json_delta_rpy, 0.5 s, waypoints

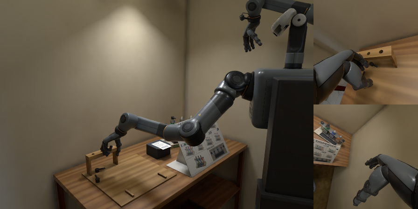R 387 117 691, -7 -39 -92, 89 39 -23, 96, tips 17 -13 122, 29 106 123, 6 107 125, -18 107 121. L 2 819 132, 0 -1 -100, 15 -99 1, 37, tips 16 -20 124, 26 -74 125, 6 -74 125, -13 -40 67. Base. Camera -967 268 653, 93 29 -23, 29 -96 -1

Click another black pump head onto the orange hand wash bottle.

{"right": {"position": {"x": -0.1, "y": 0.1, "z": 0.0}, "thumb": {"thumb_x": 0.0, "thumb_y": 0.1, "thumb_z": 0.0}, "index": {"index_x": 0.0, "index_y": -0.1, "index_z": 0.0}, "middle": {"middle_x": 0.0, "middle_y": -0.1, "middle_z": 0.0}, "ring": {"ring_x": 0.0, "ring_y": -0.1, "ring_z": 0.0}}, "left": {"position": {"x": -88.9, "y": 36.2, "z": -53.2}, "rotation": {"roll": 0.0, "pitch": 0.9, "yaw": 26.2}, "thumb": {"thumb_x": 0.1, "thumb_y": 0.1, "thumb_z": 0.0}, "index": {"index_x": -0.2, "index_y": -0.1, "index_z": 0.0}, "middle": {"middle_x": 0.0, "middle_y": -0.1, "middle_z": 0.0}, "ring": {"ring_x": -0.2, "ring_y": 0.0, "ring_z": -0.5}}}
